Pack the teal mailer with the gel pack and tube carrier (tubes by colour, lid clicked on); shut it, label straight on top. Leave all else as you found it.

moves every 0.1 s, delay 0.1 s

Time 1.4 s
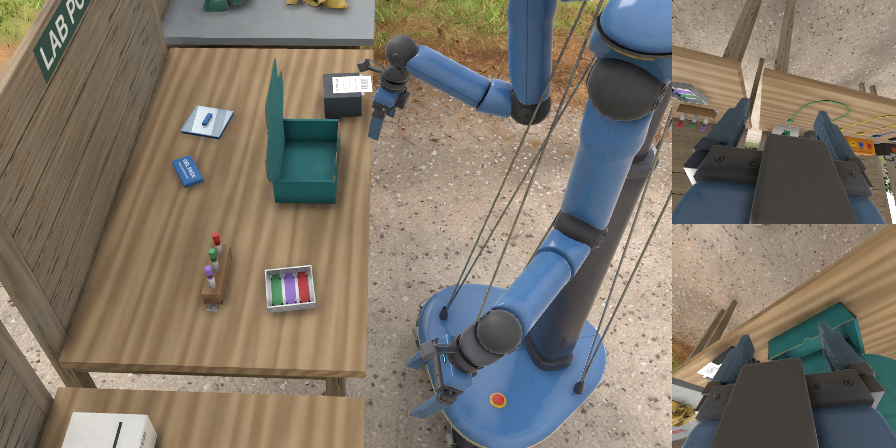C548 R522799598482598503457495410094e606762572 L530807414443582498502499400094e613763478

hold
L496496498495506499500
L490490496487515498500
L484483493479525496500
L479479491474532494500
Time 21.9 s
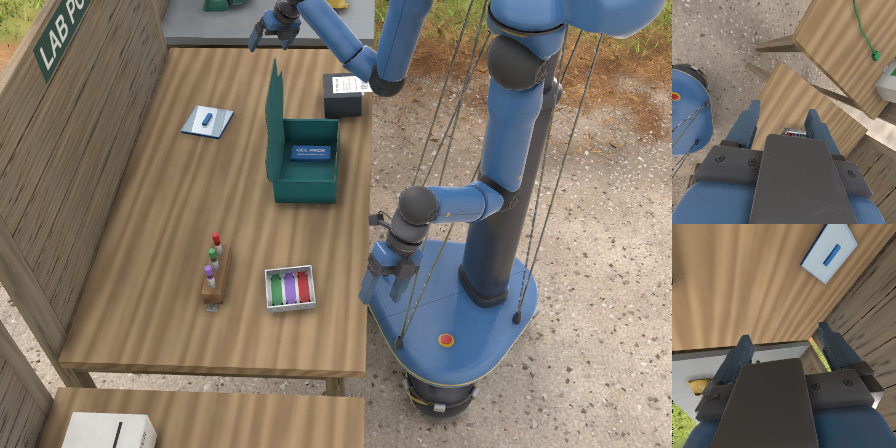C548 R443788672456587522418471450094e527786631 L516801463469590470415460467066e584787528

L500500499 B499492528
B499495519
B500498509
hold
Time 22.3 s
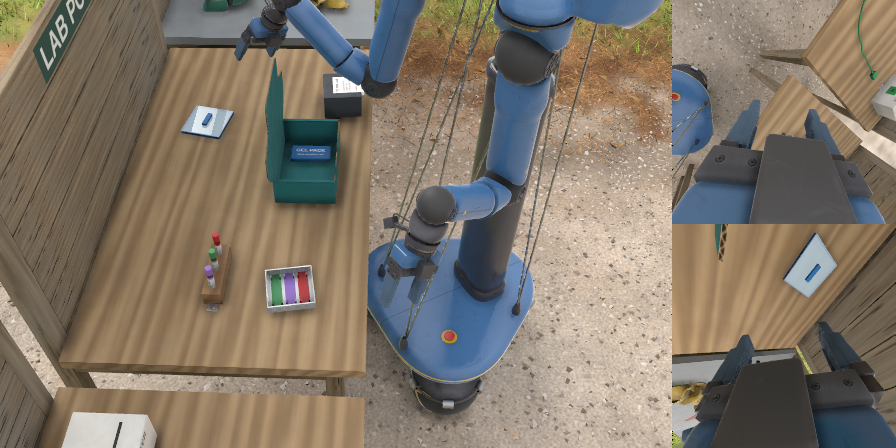C548 R435788664454587518422471444094e522786630 L525801461471590468417460461066e588787532

hold
hold
hold
R499500498500499500460
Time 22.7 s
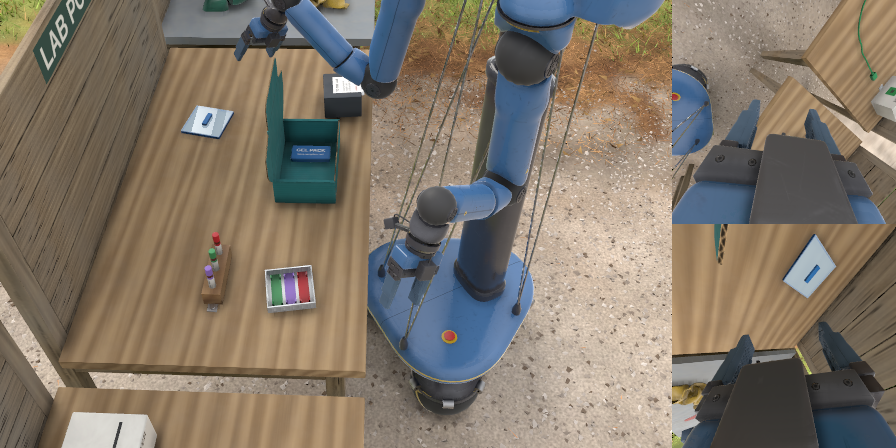C548 R436788664454587518422471444094e522786630 L525801461471590468417460461066e588787532

R494499488502493498460
R488497476505485496460
R482496461507477495500
R477496449509471494460
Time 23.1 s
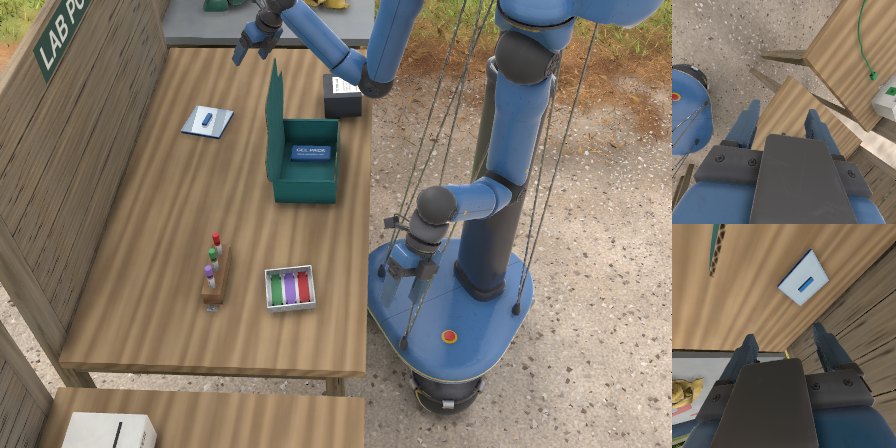C548 R432787657455588516431477431073e519786629 L525801461471590468417460461066e588787532

R476495443509469495468
R478495440509471496500
R483496439508476498500
R488497438507480499500
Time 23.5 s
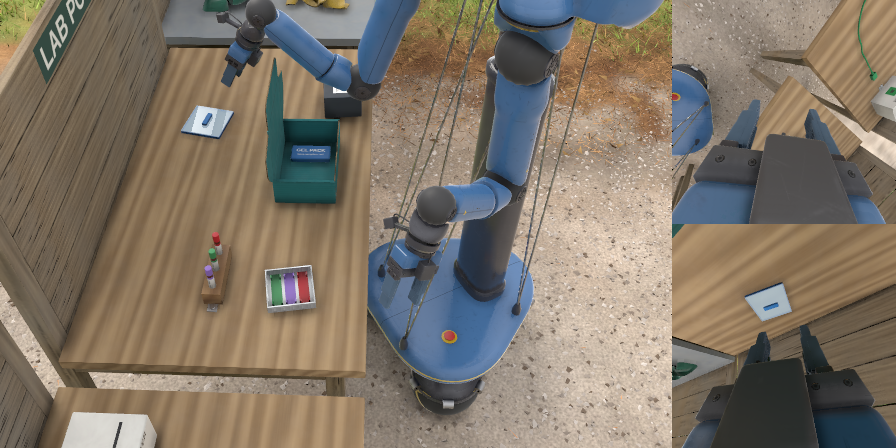C548 R422786631456589509467493406037e511784625 L525801461471590468417460461066e588787532

R492498438506484501500
R493499437505487502500
R495500438504490502500
R496502438504491502500
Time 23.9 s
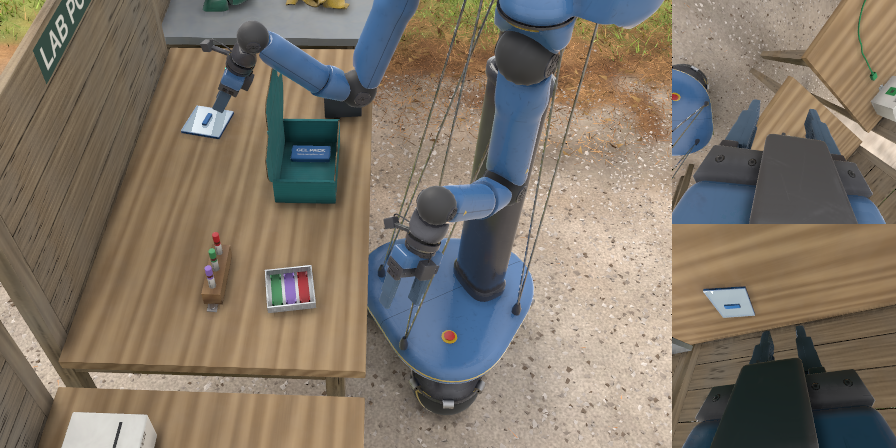C548 R419785603453588507490502401034e508782617 L525801461471590468417460461066e588787532

R497503438504492502500
R497504438503494502500
R497506438502496503500
R498509439502497505500
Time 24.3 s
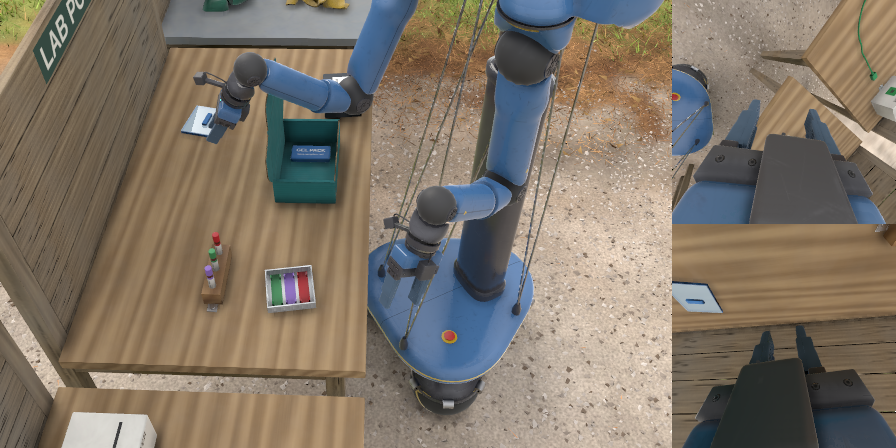C548 R417787575449586507500508400034e505780607 L525801461471590468417460461066e588787532

R500513440500499508500
R501516440497499511500
R504521442494498514500
R507524445491497517500
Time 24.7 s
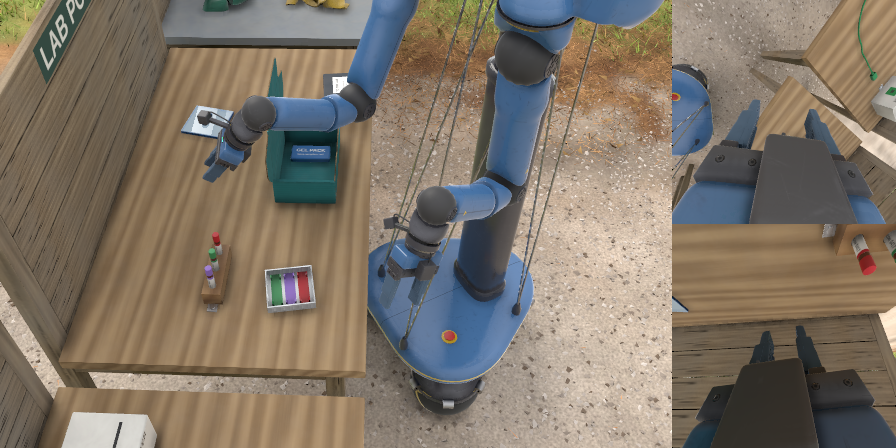C548 R418795545436577504502506400034e508778596 L525801461471590468417460461066e588787532

R513528453487494520500
R520530463486490522500
R524533475490485522500
R525535483496481521500
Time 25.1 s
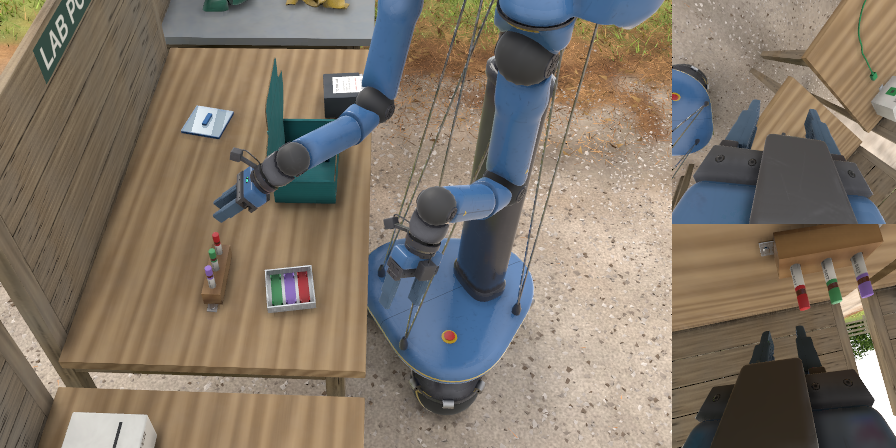C548 R426808528417552482516492402034e521784603 L525801461471590468417460461066e588787532

R521532490501482517500
R516524495503486513500
R508513498502492507500
R503505500
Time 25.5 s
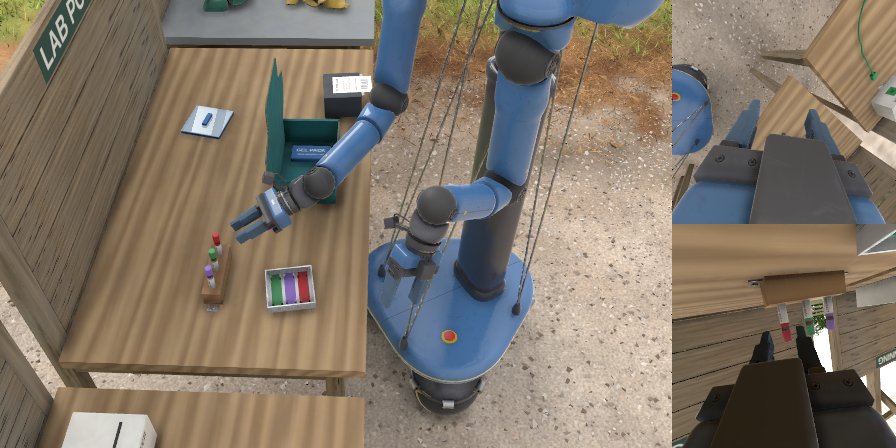C548 R433818524413536465537500407034e528786611 L525801461471590468417460461066e588787532

hold
hold
R490503498
R481506494
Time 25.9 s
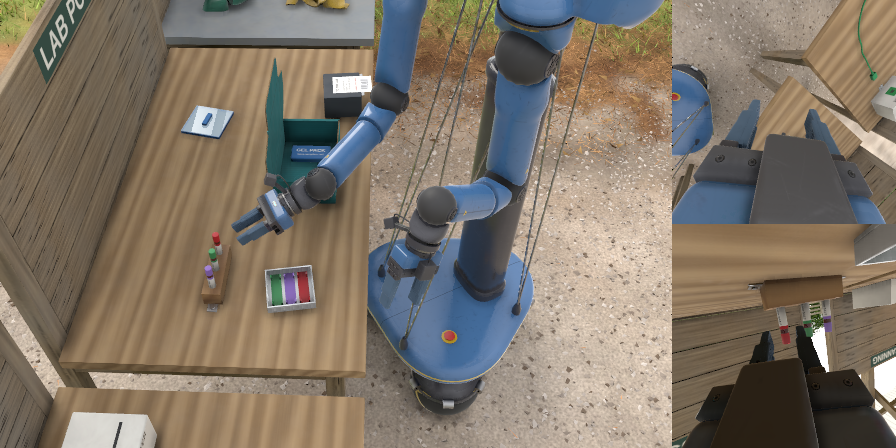C548 R433819524414536465538500407034e528786611 L525801461471590468417460461066e588787532

R477507492
R479508492501500500500
R483507494
R489505496
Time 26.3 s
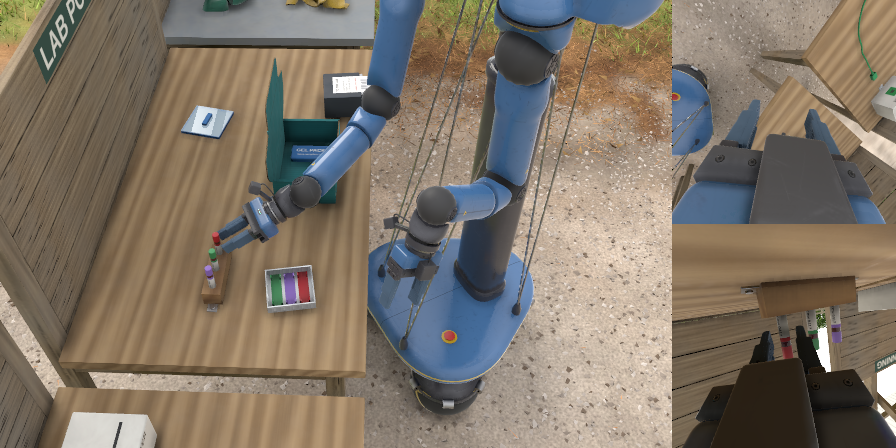C548 R423822521413536465537500407034e522784604 L525801461471590468417460461066e588787532

R494502499
hold
hold
R501500500500500500476
hold
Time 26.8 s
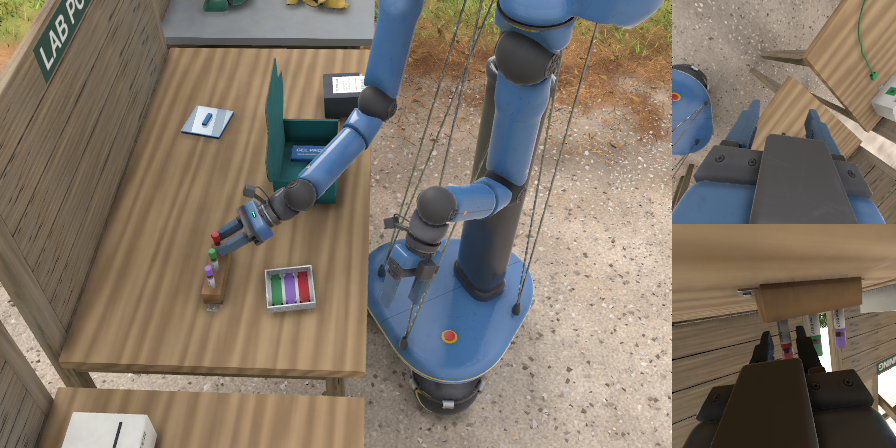C548 R421823520413536465538500407034e519783602 L525801461471590468417460461066e588787532

hold
hold
hold
hold
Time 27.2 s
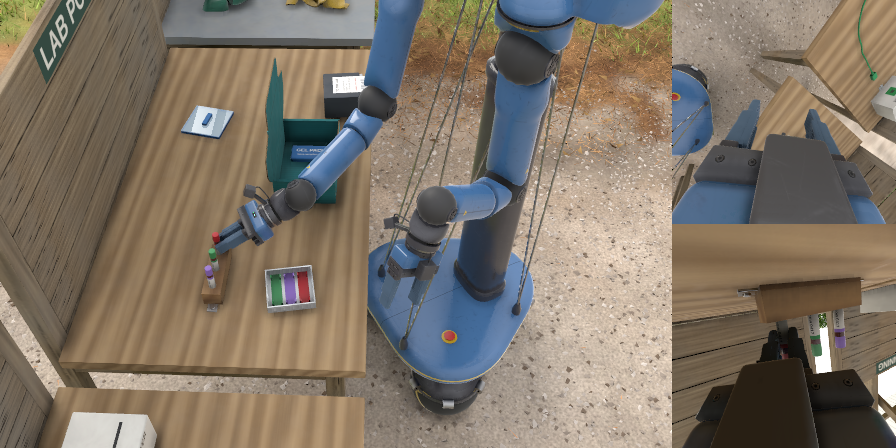C548 R421823520413536465538500407015e519783602 L525801461471590468417460461066e588787532

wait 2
R500489500
R500478500499501500500
R501468501497505497500
R505465501494509492500
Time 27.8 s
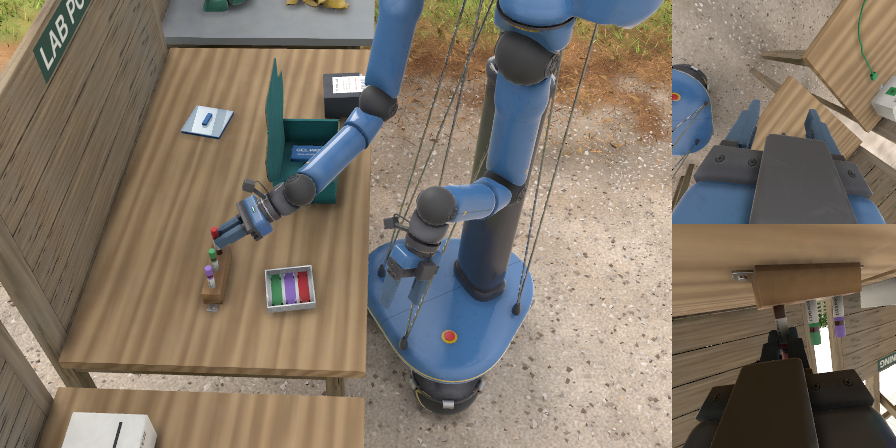C548 R421817520413536466536499407015e520783603 L525801461471590468417460461066e588787532

R514475498488514485500
R523488495482518478500
R528498491479519474500
R532503488478519473500
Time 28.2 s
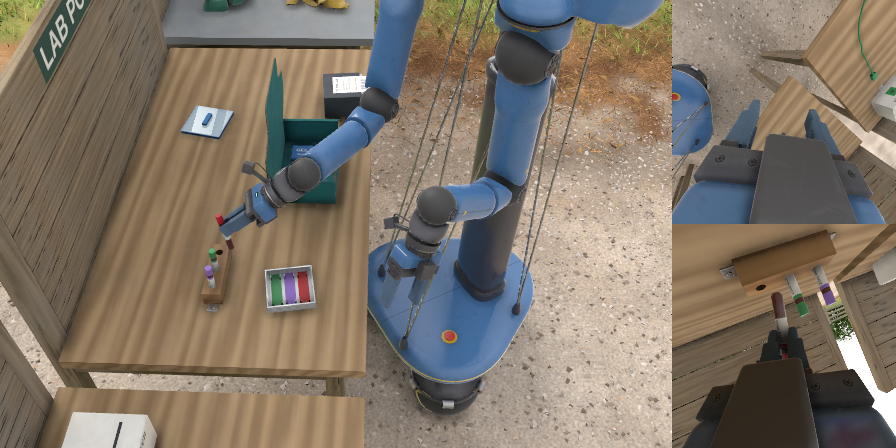C548 R428807519419553476511472405015e520783600 L525801461471590468417460461066e588787532

R534506486480518473500
R535508484481518473500
R536510483483518472500
R536510483485519472500
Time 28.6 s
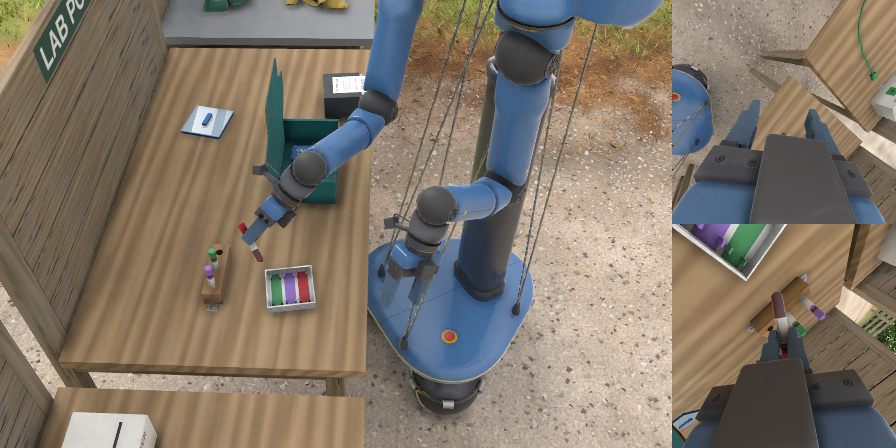C548 R444811512439576476468449420015e519781595 L525801461471590468417460461066e588787532

R537511484487520471500
R537512484489520471500
R535513486493522472500
R533515488496523472500
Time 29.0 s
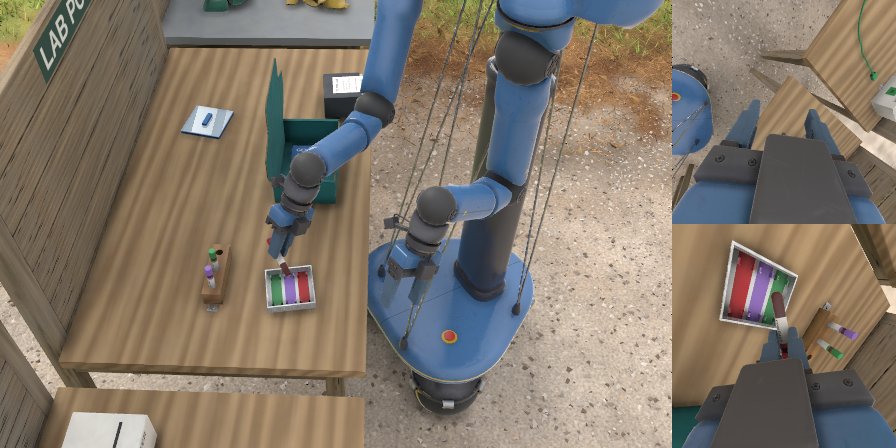C548 R460816505469592475426460445015e517778589 L525801461471590468417460461066e588787532

R529517490499525473500
R523519493502526475500
R514521497503521482500
R507520499503514490500
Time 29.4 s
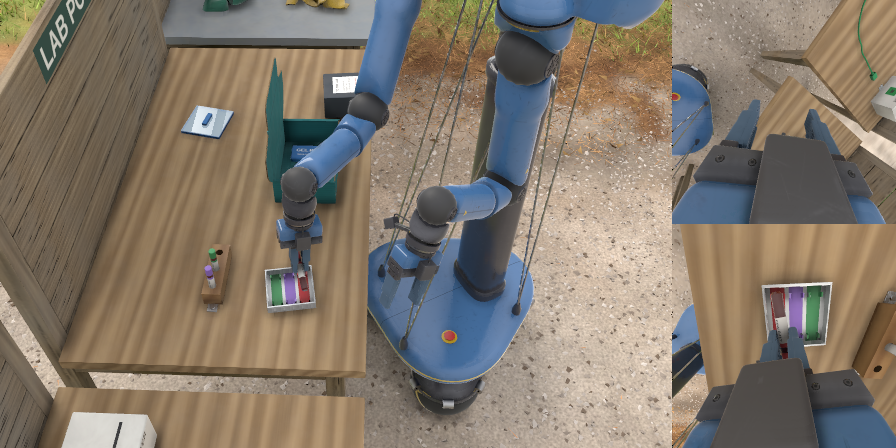C548 R472824502498598482402494479015e513774582 L525801461471590468417460461066e588787532

R503512500502507496500
R501504501
hold
hold
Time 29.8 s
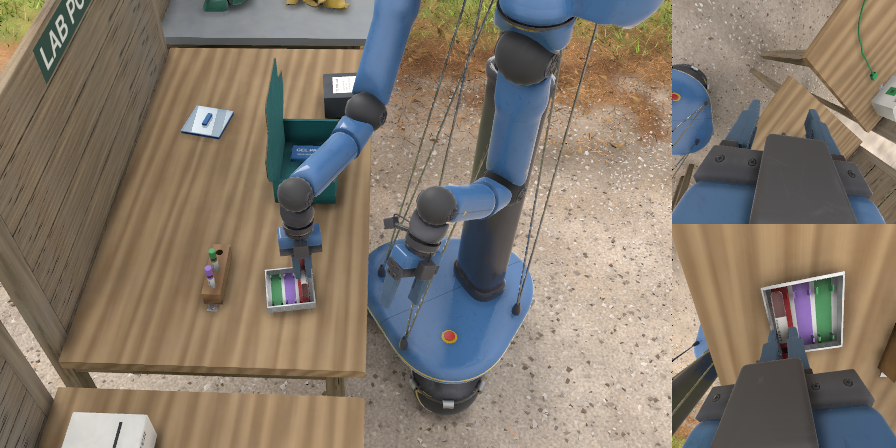C548 R473828502502599485401500488015e512772580 L525801461471590468417460461066e588787532

R498502501
R497504501
R498507501
R499509499
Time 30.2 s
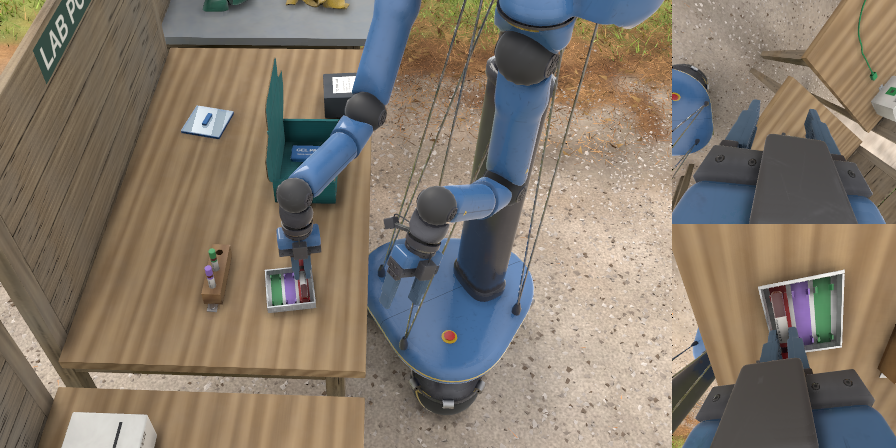C548 R472830502502599484401500488015e511772580 L525801461471590468417460461066e588787532

R500509497499501500500
R500507495497501500500
R501508497492500499500
R500508500487500499500
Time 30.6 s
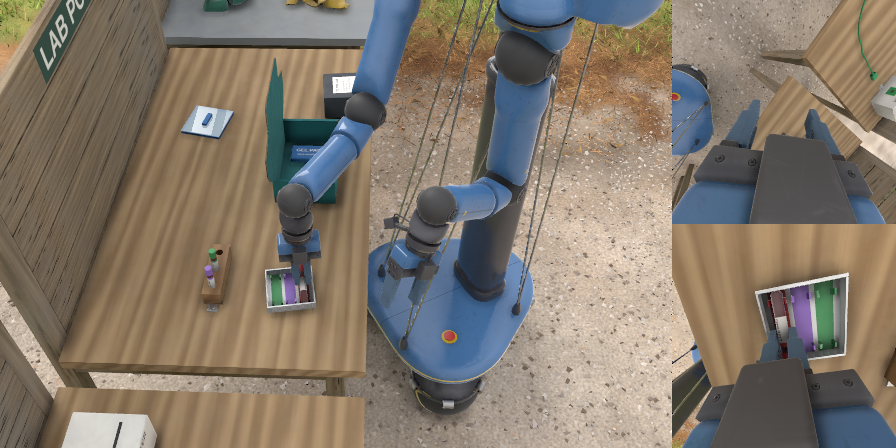C548 R472834500503598479401500488015e511773582 L525801461471590468417460461066e588787532

R500507501487500499500
R500505501490500499510
R500502501495500499505
R500500500498500500500
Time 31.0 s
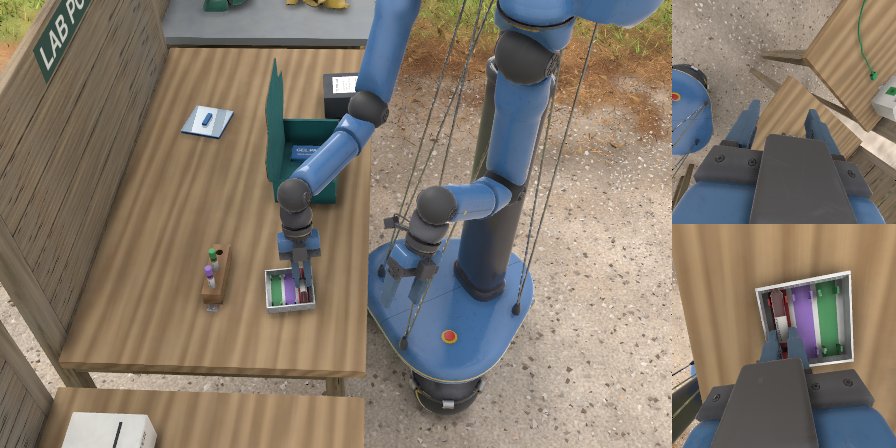C548 R472837501504594465401500488015e513777588 L525801461471590468417460461066e588787532

hold
hold
hold
hold
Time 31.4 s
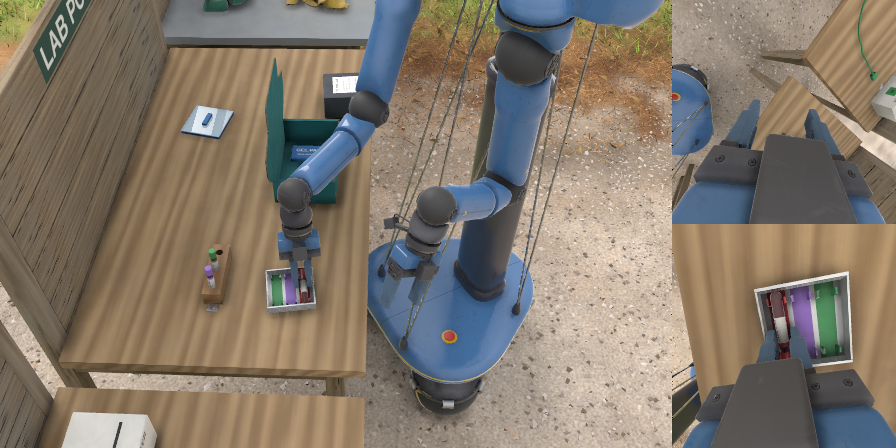C548 R472837501504593464401500488020e514777589 L525801461471590468417460461066e588787532

hold
hold
R500489500
R500478500500498502514
R496475500498492511500
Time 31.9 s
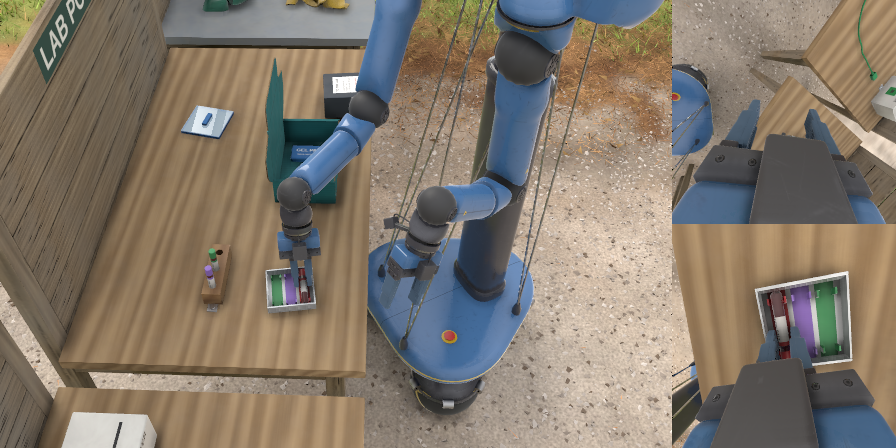C548 R472833501504593464401499488020e514777589 L525801461471590468417460461066e588787532

R491477501496485521500
R485482502497481528500
R480487503499480532500
R476491505503481533500
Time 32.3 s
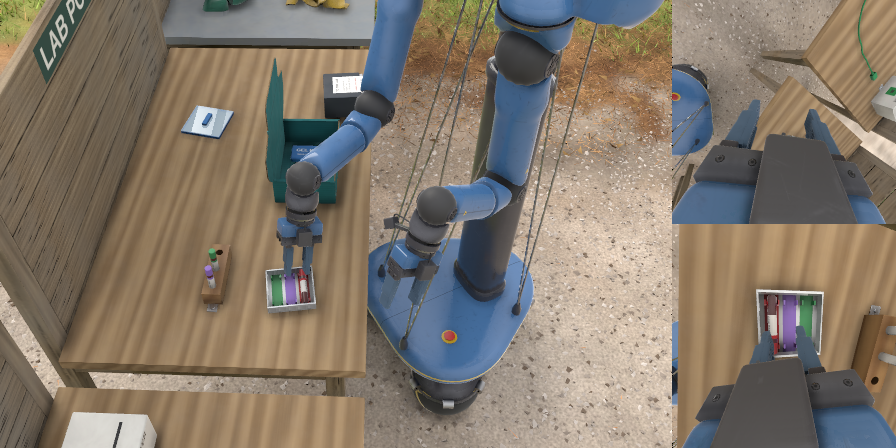C548 R468825501485590459409472470034e518780593 L525801461471590468417460461066e588787532

R473493506506482533500
R472494507510483534500
R472495508513483534500
R472496509516483533500
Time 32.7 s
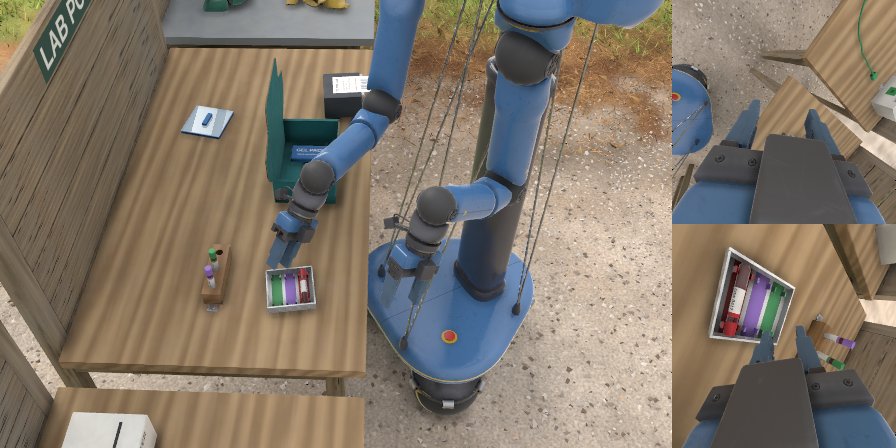C548 R457822504454578458446438444034e522783598 L525801461471590468417460461066e588787532

R473497510518484532500
R473497509521484532500
R474496509524484531500
R475497509526485530500
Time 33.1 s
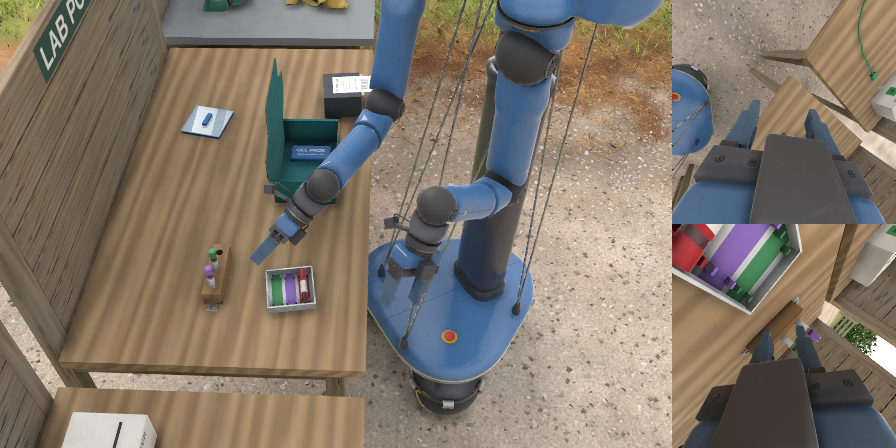C548 R443820508427557462502446416034e524783601 L525801461471590468417460461066e588787532

R477497509527486529500
R480497508526488525500
R484498506523491520500
R491499503513495512500
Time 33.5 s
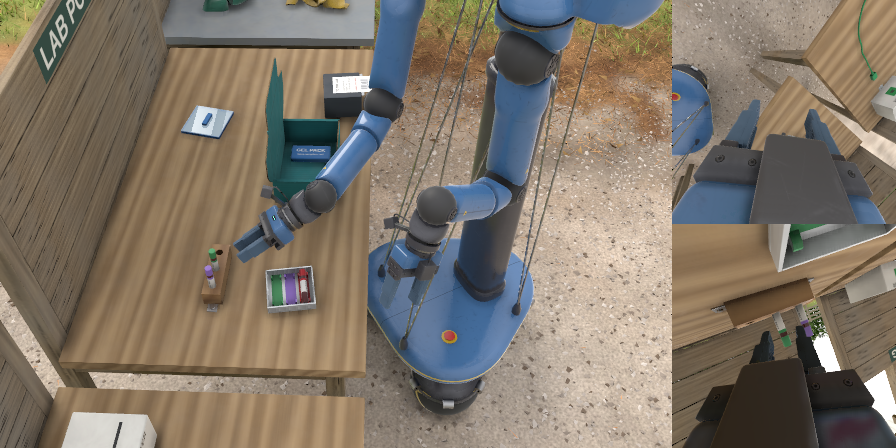C548 R434819511416540465532485407034e523783601 L525801461471590468417460461066e588787532

R497499501504498504500
hold
hold
R492503497
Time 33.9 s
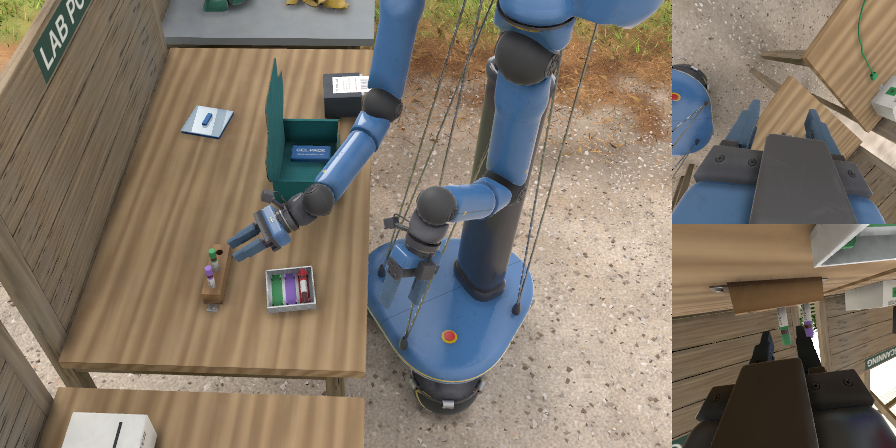C548 R432819512413535465538501407034e523783600 L525801461471590468417460461066e588787532

R483506494499501499500
R479507493
R480508492
R483506494
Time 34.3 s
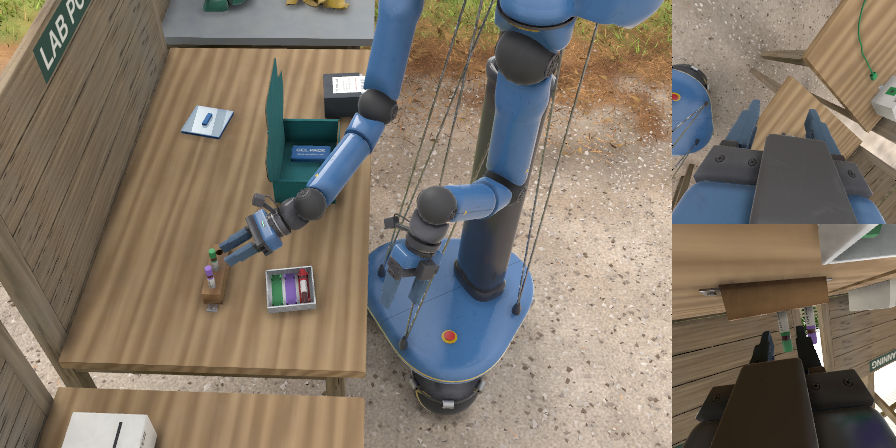C548 R425821509413536465537500407034e517780594 L525801461471590468417460461066e588787532

R489504496
R495502498
hold
hold
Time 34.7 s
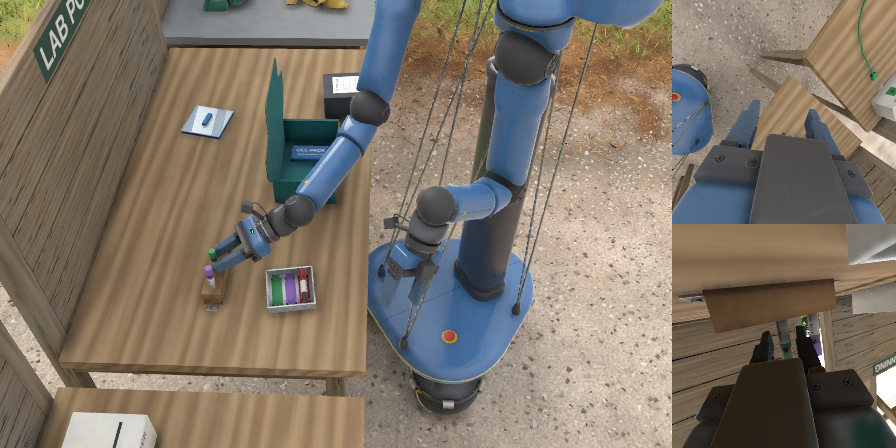C548 R420823507413536465537500407034e514778591 L525801461471590468417460461066e588787532

R500500501500500500476
hold
hold
hold
hold
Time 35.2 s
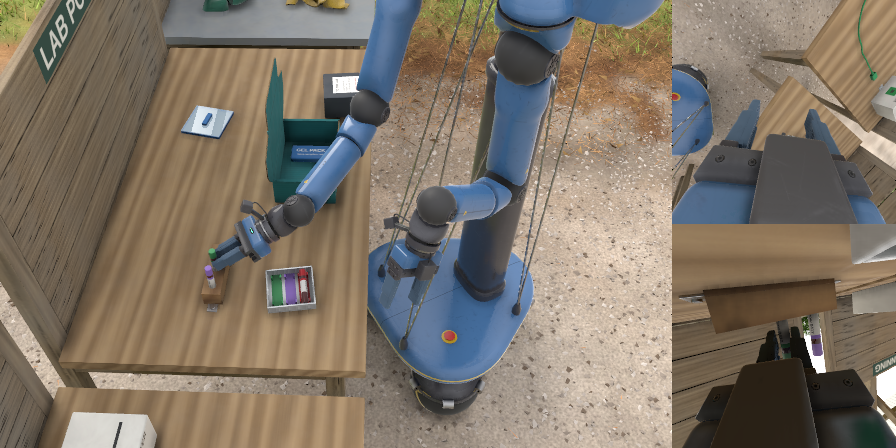C548 R420823508413536465537499407015e514778591 L525801461471590468417460461066e588787532

hold
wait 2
R501490500
R500478500
R500470500497504497500
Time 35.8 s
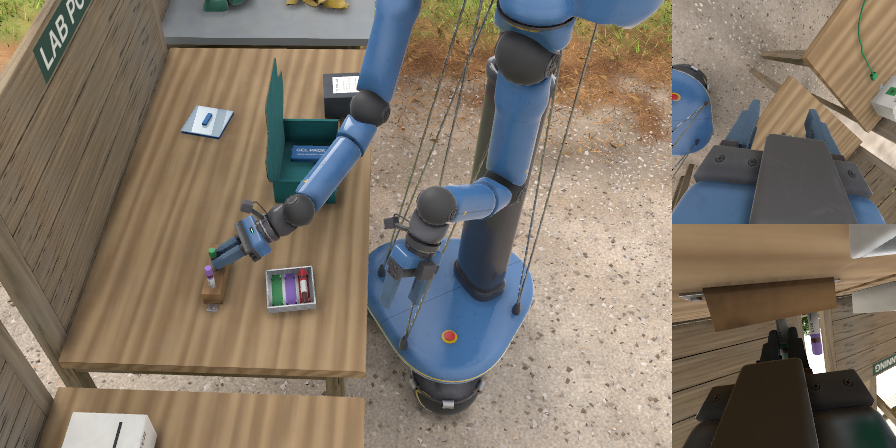C548 R420821508413536465537500407015e515779592 L525801461471590468417460461066e588787532

R502469502493509493500
R508478502488514485500
R514490501484519478500
R519499498482521475500
